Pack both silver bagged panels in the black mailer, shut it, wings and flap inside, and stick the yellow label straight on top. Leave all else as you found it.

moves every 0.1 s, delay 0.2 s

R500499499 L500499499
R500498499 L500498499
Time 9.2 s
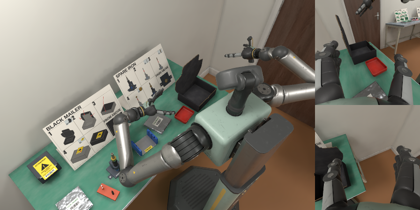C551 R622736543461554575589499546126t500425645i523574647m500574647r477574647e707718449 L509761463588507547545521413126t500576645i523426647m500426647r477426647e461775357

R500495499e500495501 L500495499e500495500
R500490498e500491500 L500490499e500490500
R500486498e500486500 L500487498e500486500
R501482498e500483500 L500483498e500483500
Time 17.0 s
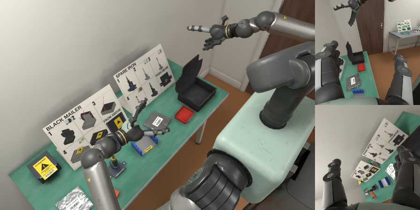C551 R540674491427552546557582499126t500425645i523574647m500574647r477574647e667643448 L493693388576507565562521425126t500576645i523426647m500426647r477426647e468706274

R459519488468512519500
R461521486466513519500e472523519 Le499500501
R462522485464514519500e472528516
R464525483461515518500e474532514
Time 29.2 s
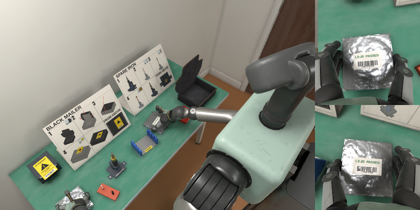C551 R495803460445577532538489592120t500428644i523566646m500566646r477568646e608731411 L391802337455576546580511559120t500571645i523434647m500434647r477431646e486719268

Rt500502502i500496502m500496502r500493502 Lt500496503i500501501m500501501r500505502
Rt500509504i500493502m500493502r500489502 L502497500t500486504i500506501m500506501r500511502
R501497500t500513505i500492502m500492502r500489503 L502496500t500476505i500509502m500509502r500513502
R501492500t500516505i500490500m500490500r500485501 L501493500r500512502e497497497
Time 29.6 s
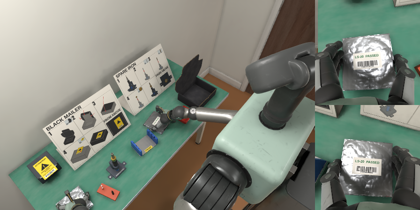C551 R495803460445577532538489592117t500428645i523562648m500562648r477567647e608731411 L391802337455576546580511559117t500571646i523436647m500436647r477432647e486719268

R502487500t500515505i500492500m500491500r500484502 L501488500t500484502r500517503
R505481498501500502500 L503481497501500501500i500504500m500504500r500522504
R509475496502500503500t500516504i500497500m500490501r500484502 L507476495502500502500t500486501m500504500r500525504
R514469493504500505500e526499498 L511469491504500504500i500503500m500504500r500525504
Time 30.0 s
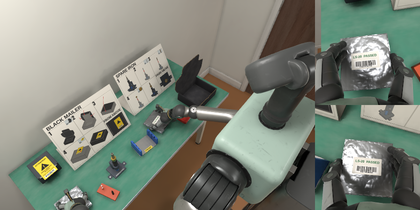C551 R495798460444576532538489592114t500429646i523552648m500560647r477566646e610731411 L391797336455576546580511559103t500565647i523445649m500444649r477428645e487717265

R517466488504501507500e531498496 L514465488506500505500t500486502i500501500m500501500r500518504
R514467480504502507500 L518462493506501505500t500490501i500498499m500497499r500516503
R507470471504503506500 L519460501505501505500t500494501i500496499m500495499r500514503
R498475460503504504500 L521458511504501504500t500497501i500494499m500493499r500513503e514495482
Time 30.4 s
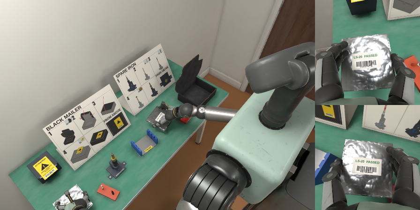C551 R501784454438569537540487591114t500429646i523551648m500560647r477566646e623731408 L397782333450569552579512560102t500565646i523447649m500446648r477429645e495715252

R491478450502506503500 L523456521503502503500t500498500i500495499m500496499r500512503e510495487
R489480445502507502500 L525455527503502503500t500498500i500495499m500497499r500510502e507498493
R489480445502507501500t500514504 L526457529503502503500t500498500m500498499r500509502e505500497
R490481446501507502500 L528460531503503502500t500498501r500507502
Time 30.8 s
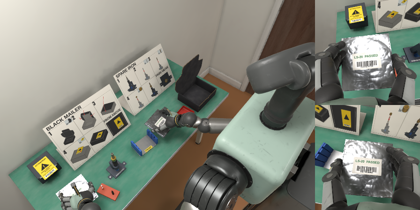C551 R497772430438564545549487586113t500429646i523551648m500560647r477566646e622733399 L408761342447563557580513559111t500569644i523440647m500440647r477431645e500714246

R490481447501507502500 L530459533503503503500i500498500m500498500
R492485457502506501500 L531461534503503503500
R494489469502504500500e476500474 L531464534503503503500t500493502i500501500m500501500r500508502
R497493483 L532467536504503503500t500490502i500503500m500503500r500510502
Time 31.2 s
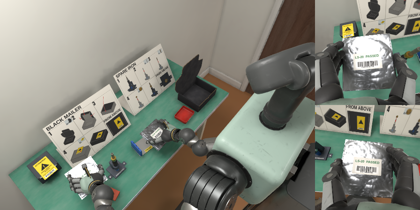C551 R494766412440562551556487582114t500429646i523551648m500560647r477566646e610735383 L419746354447559561581514556115t500571644i523438647m500438647r477432646e501715248

R499497496500501500500 L531473536504502502500t500486503i500506501m500506501r500512503
L527478531503502502500e499509514
Rt500513504 L522484523502502502500
L512492510t500491502i500501500m500501500r500513502
